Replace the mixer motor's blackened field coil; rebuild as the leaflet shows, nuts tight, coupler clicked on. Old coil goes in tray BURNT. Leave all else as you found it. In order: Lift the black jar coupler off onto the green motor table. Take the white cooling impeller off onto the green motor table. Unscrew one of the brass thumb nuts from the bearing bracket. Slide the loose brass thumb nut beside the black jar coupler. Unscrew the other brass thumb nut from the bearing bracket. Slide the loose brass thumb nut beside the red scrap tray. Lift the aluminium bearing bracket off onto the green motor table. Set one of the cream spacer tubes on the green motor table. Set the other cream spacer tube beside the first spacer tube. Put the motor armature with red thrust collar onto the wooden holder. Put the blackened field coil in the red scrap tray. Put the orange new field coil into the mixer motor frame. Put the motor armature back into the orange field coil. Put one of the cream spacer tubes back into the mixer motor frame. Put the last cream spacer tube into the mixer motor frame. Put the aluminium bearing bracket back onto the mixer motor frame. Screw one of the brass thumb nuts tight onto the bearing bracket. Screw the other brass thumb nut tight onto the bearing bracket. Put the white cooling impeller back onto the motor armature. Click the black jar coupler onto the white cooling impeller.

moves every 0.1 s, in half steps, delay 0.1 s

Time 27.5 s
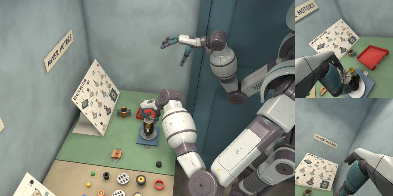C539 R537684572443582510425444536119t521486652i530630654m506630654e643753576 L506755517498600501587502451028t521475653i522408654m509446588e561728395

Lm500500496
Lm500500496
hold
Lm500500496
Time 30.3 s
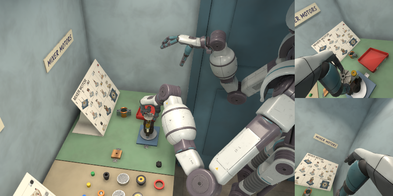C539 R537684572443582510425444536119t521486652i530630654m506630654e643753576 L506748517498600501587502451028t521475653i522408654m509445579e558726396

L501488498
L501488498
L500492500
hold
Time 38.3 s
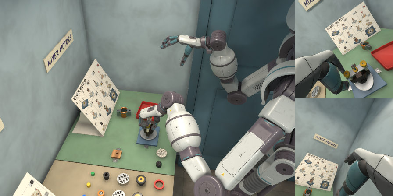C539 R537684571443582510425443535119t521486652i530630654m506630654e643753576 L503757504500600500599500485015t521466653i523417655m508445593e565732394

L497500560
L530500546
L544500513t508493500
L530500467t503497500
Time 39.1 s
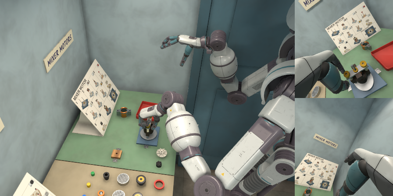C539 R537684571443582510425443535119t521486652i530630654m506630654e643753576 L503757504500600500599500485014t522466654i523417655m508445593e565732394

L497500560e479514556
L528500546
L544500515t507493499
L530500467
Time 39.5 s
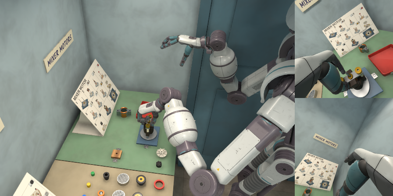C539 R537684572443582510425444536119t521486652i530630654m506630654e643753576 L506757512500600500599500484015t521467654i523418655m508445593e564734400

L505500441t501499500
L472500452
L456502487t499501500
L469500535
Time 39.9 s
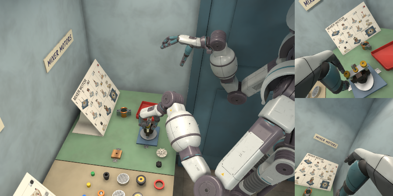C539 R537684571443581510425443535119t521486652i530630654m506630654e643753576 L503757504500600500599500485014t522466653i523417655m508445593e565731394

L497500560
L528500546t503498500
L544500513t507493500e506508502
L530500467t503496500e514490460
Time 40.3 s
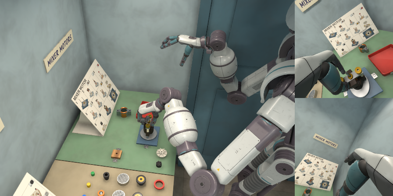C539 R537684572443582510426444536119t521486652i530630654m506630654e643753576 L506757512500600500599500484015t521467653i523418655m508445593e564734400

L505500441t500499500e513476441
L472500454
L456502487
L469500535
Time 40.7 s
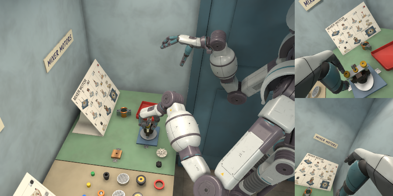C539 R537684571443582510425444535119t521486652i530630654m506630654e643753576 L503757504500600500599500485014t521466653i523417655m508445593e565731394

L495500559
L528500546
L542500512t507493499
L531500465t503496499
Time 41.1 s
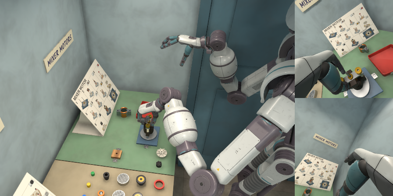C539 R537684572443582510425444536119t521486652i530630654m506630654e643753576 L506757512500600500599500484015t521467653i523418655m508445593e564734400

L505500441t501499500
L472500454t499501500
L458502488e487486496
L469500535e479502537
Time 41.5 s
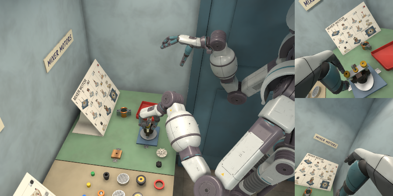C539 R537684571443581510425443535119t521486652i530630654m506630654e643753576 L503757504500600500599500485015t522467653i523417655m508445593e565731394

L495500559
L528500546
L544500513t506493500
L532500468
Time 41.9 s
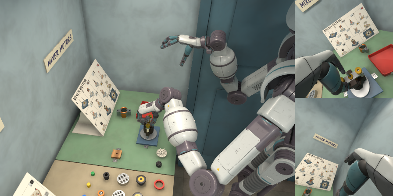C539 R537684572443582510425444536119t521486652i530630654m506630654e643753576 L506757512500600500599500484016t521468653i523418655m508445593e564734400

L502498442t501499500
L472500454
L456502485
L470500533t499500500
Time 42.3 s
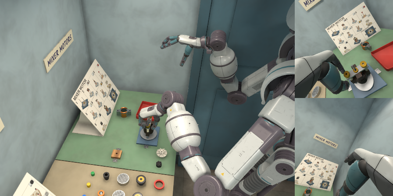C539 R537684571443582510425443535119t521486652i530630654m506630654e643753576 L503757504500600500599500485015t522466653i523417655m508445593e565731394

L495500559e479514556
L528500548t502498500
L544500513t506493500
L532500468
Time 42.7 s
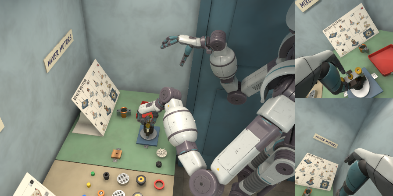C539 R537684572443582510425444536119t521486652i530630654m506630654e643753576 L506757512500600500599500484015t521467654i523418655m508445593e564734400

L503500440t501499500
L472500454
L456502487
L469500535
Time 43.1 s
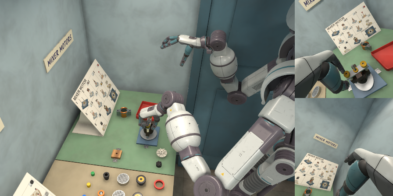C539 R537684571443581510425443535119t521486652i530630654m506630654e643753576 L503757504500600500599500485014t522466654i523417655m508445593e565731394

L495500559
L528500546e494516536
L544500513t506493499e506506502
L531500465
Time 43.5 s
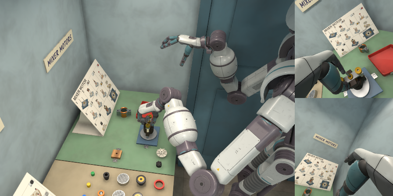C539 R537684572443582510425444536119t521486652i530630654m506630654e643753576 L506757512500600500599500484015t521467654i523418655m508445593e564734400

L503498440t500499500
L472500454
L458502488
L469500535
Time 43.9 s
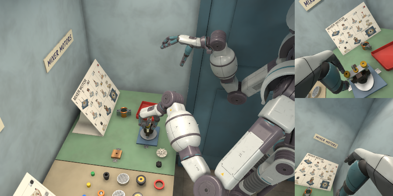C539 R537684571443581510425443535119t521486652i530630654m506630654e643753576 L503757504500600500599500485015t522466654i523417655m508445593e565731394

L494500557
L513498533
L518496495t506493499
L513496477t504494499
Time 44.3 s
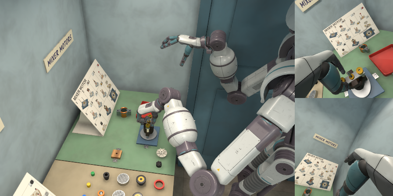C539 R537684572443582510426444536119t521486652i530630654m506630654e643753576 L504756510500600500599500484016t521468654i523418655m508445593e564733399

Lt502497499
Lt500500499
Lt499501500
hold
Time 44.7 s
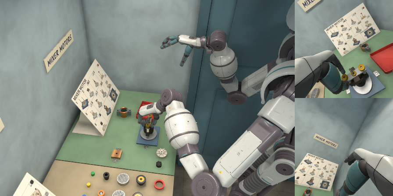C539 R537684571443582510425444536119t521486652i530630654m506630654e643753576 L505756508500600500599500485014t522466653i523418655m508445593e564733397

L500500500
L507500504
L522502519
L524504509e502502501
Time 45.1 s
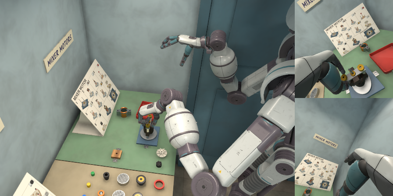C539 R537684571443582510425444535119t521486652i530630654m506630654e643753576 L506756510500600500599500485015t522466653i523417655m508445593e565734398

L508502471
L483500451
L460502465i499504499
L461500505i499505498
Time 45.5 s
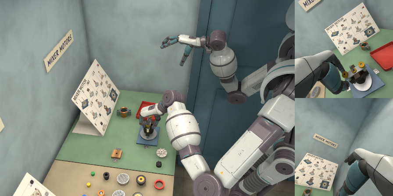C539 R537684571443582510425444535119t521486652i530630654m506630654e643753576 L504757505500600500599500484015t522466653i523417655m508445593e565731393

L480500548i500501499
L513500556
L540500535i500499501
L538500490t504494500
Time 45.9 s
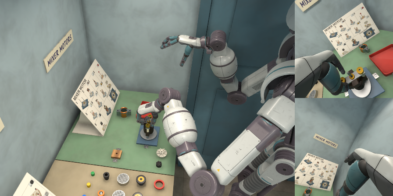C539 R537684572443582510425444536119t521486652i530630654m506630654e643753576 L505757512500600500599500484016t521468653i523418654m508445593e564734401

L519500449t501498500e516482446
L486498442t499500500
L460500465t499501500
L461502512i500504499
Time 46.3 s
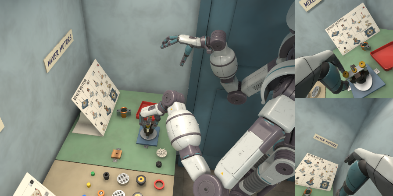C539 R537684571443581510425443535119t521486652i530630654m506630654e643753576 L504757504500600500599500484015t521466653i523417655m508445593e565731393

L480500553
L512500558
L540500533t506495500
L539500488t505493499
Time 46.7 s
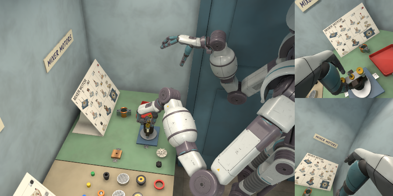C539 R537684572443582510425444536119t521486652i530630654m506630654e643753576 L505757513500600500599500484016t520468654i523418655m508445593e564734401

L519500449t501498500e514482444
L487498444
L460500467
L461500512i500505499
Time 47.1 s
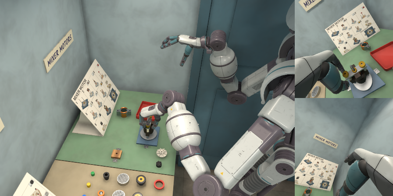C539 R537684571443582510425444535119t521486652i530630654m506630654e643753576 L504757504500600500599500484015t522466654i523417655m508445593e565731393

L481500551i500501500
L513502556
L540500533t506495499
L538500490t505494499
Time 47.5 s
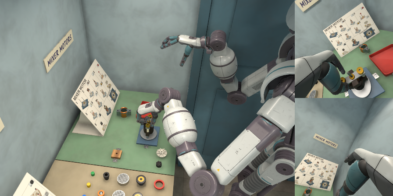C539 R537684572443582510425444536119t521486652i530630654m506630654e643753576 L505756512500600500599500484016t521468654i523418655m508445593e563734401

L519500449t501498500
L485498444t499500500
L460500467t499501500e492478477
L461502512i500504499
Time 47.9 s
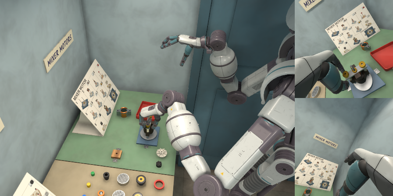C539 R537684571443582510425444535119t521486652i530630654m506630654e643753576 L504756504500600500599500484015t521466653i523417655m508445593e565731393

L481500551
L515500556
L540500533t506495500i500499500
L540500491t505493499
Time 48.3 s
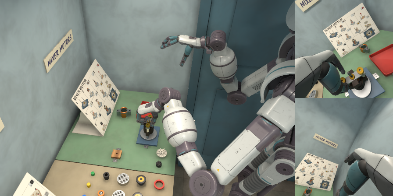C539 R537684572443582510425444536119t521486652i530630654m506630654e643753576 L505756512500600500599500484016t521468653i523418655m508445593e563734401

L519500449t501498500
L485498444
L460502467i499505499e494478477
L461502512
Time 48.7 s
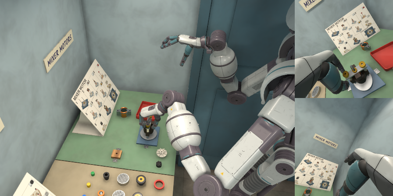C539 R537684571443582510425444535119t521486652i530630654m506630654e643753576 L504757504500600500599500484015t522466653i523416655m508445593e565731393

L480498553
L515500556
L540500533
L539500488t504494499
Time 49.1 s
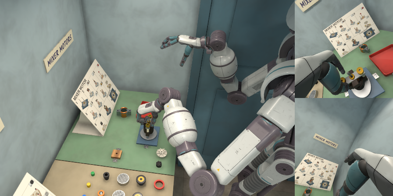C539 R537684572443582510425444536119t521486652i530630654m506630654e643753576 L505756512500600500599500484016t521468654i523417654m508445593e563734401

L519500449t501498499
L487498444
L460502467t500501500e492480477
L461502512i500505500e482496520
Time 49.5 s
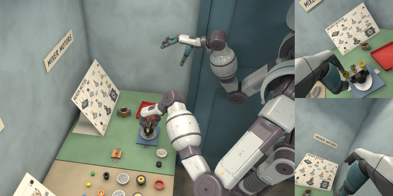C539 R537684571443581510425443535119t521486652i530630654m506630654e643753576 L504756504500600500599500484014t522466653i523417655m508445593e565731393

L480500553i500501500e478512554
L512498558
L540498533t505495500
L541500489t504493499
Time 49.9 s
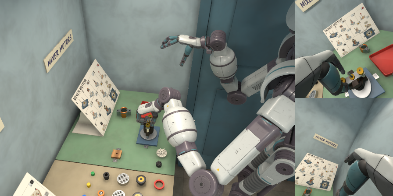C539 R537684572443582510425444536119t521486652i530630654m506630654e643753576 L505756512500600500599500484016t521468653i523418655m508445593e563734401

L519500449t501498500
L485498444
L460502467t499501500
L461502512i500504499
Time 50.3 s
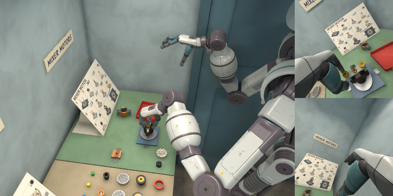C539 R537684571443581510425444535119t521486652i530630654m506630654e643753576 L504756504500600500599500484015t522466653i523417655m508445593e565731393

L481500551i500501500
L513500556
L540498533t506495500e500512521
L541498489t505493500
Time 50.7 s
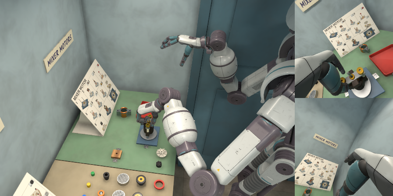C539 R537684572443582510425444536119t521486652i530630654m506630654e643753576 L505756512500600500599500484017t521468653i523417655m508445593e563734401

L519500449t501498500
L485500444
L460502467
L461502512i500504499
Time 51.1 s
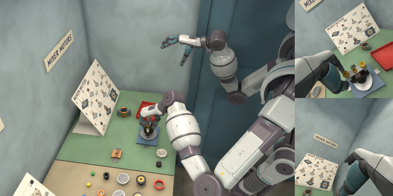C539 R537684571443582510425444535119t521486652i530630654m506630654e643753576 L504756504500600500599500484015t522466653i523417655m508445593e565731393

L480500553i500501500
L506498550
L517496513
L516498480t503494499
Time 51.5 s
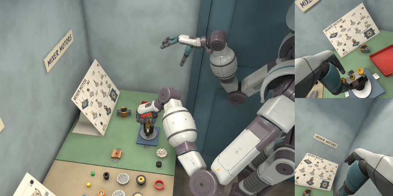C539 R537684572443582510426444536119t521486652i530630654m506630654e643753576 L503756511500600500599500484016t521468653i523417655m508445593e563733400

Lt501497500
Lt500499500
L500500500t499501500
hold
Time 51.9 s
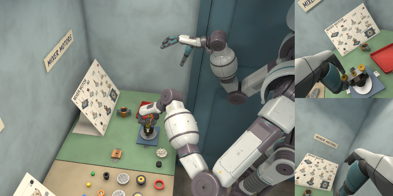C539 R537684571443582510426444535119t521486652i530630654m506630654e643753576 L505756508500600500599500485014t522466653i523417655m508445593e564733397

hold
L500498500t500499500i500502500
Lt500495500i500505500
L500498500i501505500
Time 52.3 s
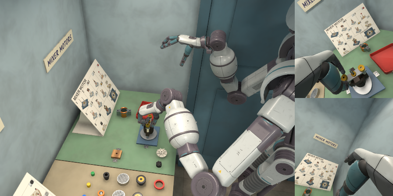C539 R537684571443582510425444535119t521486652i530630654m506630654e643753576 L505755508500600500599500485012t522465653i523419655m508445593e564733397

Lt500496500i501506500
Lt500499500i500502500
Lt501494498i501506498m500500498
L500500500500498500500t501489497i501511496m500501496
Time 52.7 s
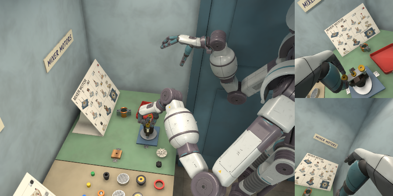C539 R537684572443582510425444536119t521486652i530630654m506630654e643753576 L505755508500600500599500485010t521464653i524422655m508445593e564733397

L500498500500492500500t501485496i502514496e496500507
L500496500500486500500i502513496m500500496
L500494500500482500500t502486496m500500496
L500494500500480500500m500500496
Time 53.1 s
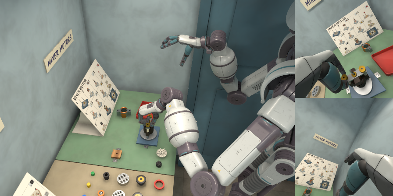C539 R537684572443582510425444536119t521486652i530630654m506630654e643753576 L505755508500600500600500493008t520462653i524424655m508446587e564734400

Lt504486496m500500496
hold
Lm500500496
hold
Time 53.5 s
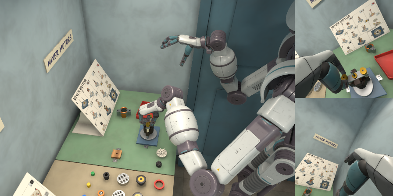C539 R537684572443582510425444536119t521486652i530630654m506630654e643753576 L505754508500600500600500498007t521462653i524423655m508446583e564735402

L500498500t503487497m500500496
L499492502
L499488498m500499498
L499486477500502500500
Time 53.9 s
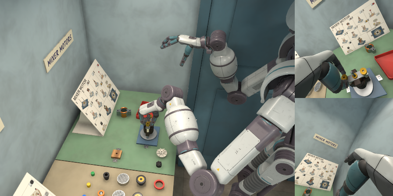C539 R537684572443582510425444536119t521486652i530630654m506630654e643753576 L504753508500600500600500498008t521462653i524423655m509445579e563734402

L496494451500504500500
L494514427500506500500
L492534414500506500500e532464403
L492550412500508500500e538458399
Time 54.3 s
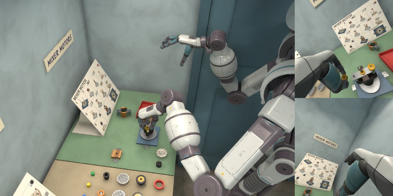C539 R537684572443582510425444535119t521486652i530630654m506630654e643753576 L503756495500600500600500495008t521462653i524423655m509445579e567729388

L492554414500508500500e541456404
L493560419500508500500e542456412
L491564422500508500500e540456422
L492568429500508500500e536460433
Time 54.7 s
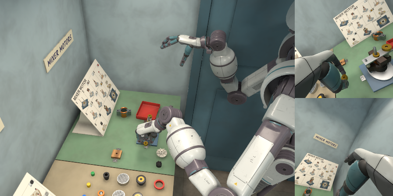C539 R537684572443581510426443535119t521486652i530630654m506630654e643753576 L502767479500600500599500489008t521462653i524423655m509445579e575720370

L494570436500506500500e532468447
L496562455500506500500
L497552474
L499540489
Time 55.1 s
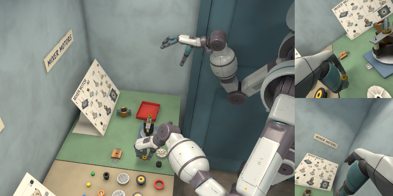C539 R537684571443582510425444535119t521486652i530630654m506630654e643753576 L501780469501600500599499485008t521462653i524423655m509445579e581716362

L499532496
L500516500
hold
L500500500
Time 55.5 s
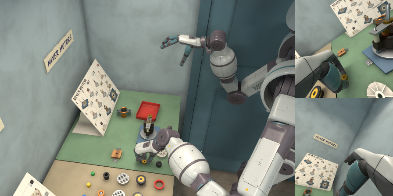C539 R537684572443582510426444536119t521486652i530630654m506630654e643753576 L501784468501600500599499485008t521462653i524423655m509445579e582718362

hold
L500502500t503490497i501509497
Lt501497499i500503499
L500502500t500501500i500499500
hold
